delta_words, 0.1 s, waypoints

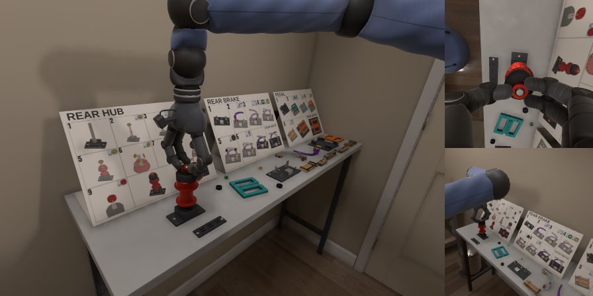R -74 274 518, 0 100 3, -71 -2 70, 17, tips 0 -21 158, 15 18 159, -15 19 160. Base. Camera 421, 2 38 93, 100 -7 0

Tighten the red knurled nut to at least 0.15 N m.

R right 1 down 2 away 1 cw 1 close 15t500508496i500493496m500491496 B500500500
